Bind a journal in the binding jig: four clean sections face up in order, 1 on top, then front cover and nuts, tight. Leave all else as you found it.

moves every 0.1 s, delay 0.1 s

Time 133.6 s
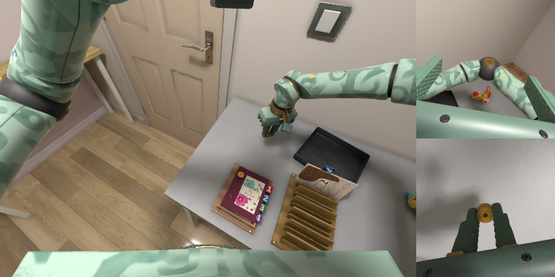C554 R559631349500600501402500480019e600539303 L534508310599508514516476404110e426551311 E500554

R477491467500480499500
R478492467500481500500
R478493466499481500500
R477494467500481500500
R477495467500481500500
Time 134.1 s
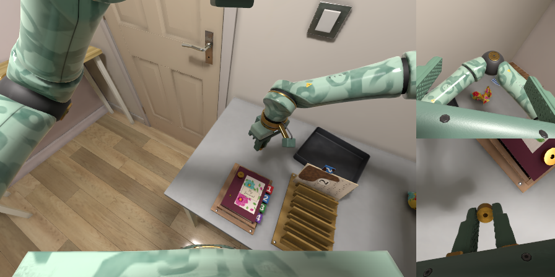C554 R547627332500600500415500447019e600532303 L534508310599508514516476404110e426551311 E500554

R477496467500481500500
R477497467499481500500
R477498467500481500500
R477499467500481500500
R477500466500481500500
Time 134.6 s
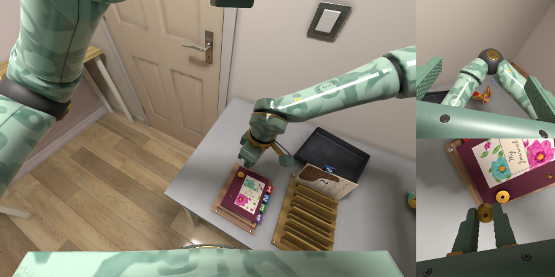C554 R535626315500600501438500421019e594529305 L534508310599508514516476404110e426551311 E500554

R477501466500481500500
R477503467500481500500
R478505469500481500500
R482506475499481500500
R488506483499483500500
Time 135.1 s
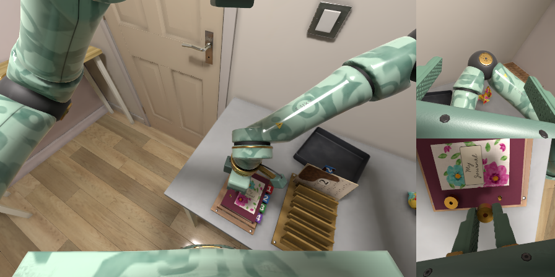C554 R523627299500600501469501405019e581529310 L534508310599508514516476404110e426551311 E500554

R494504491500489501500
R498501496
R500499499500499500500
hold
hold
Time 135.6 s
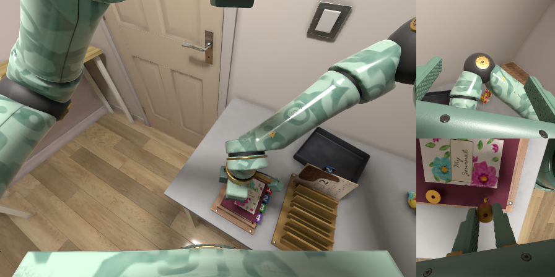C554 R520629295500600500482500402019e576530311 L534508310599508514516476404110e426551311 E500554

hold
R499510500
R498519501
R498520500
R499514500
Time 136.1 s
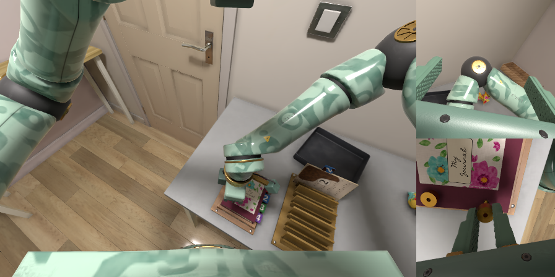C554 R520634296500600500482500402019e575533312 L534508310599508515516476404110e426551311 E500554

R500509500
R500505500
R500504499
R500504499
R500504500
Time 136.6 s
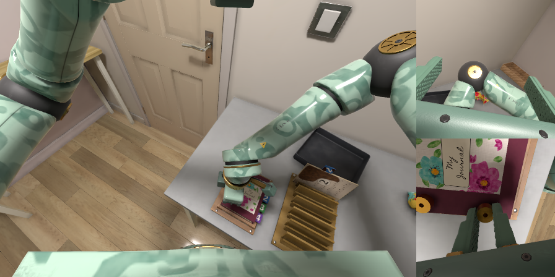C554 R520638295500600500482500402019e574537312 L534508310599508515516476404110e426551311 E500554

R500503500500504500500
R500501501500523500500
R501501501500544500500e517520496
R501501501500556500500
R501501501500558500500
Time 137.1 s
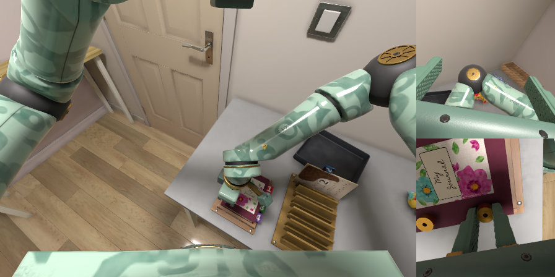C554 R520639296500600500444500417019e577542312 L534508310599508514516476404110e426552311 E500554

R501501501500558499500
R501501501500558499500
R502501501500558499500e515526491
R502501501500559500500
R502501500500558500500
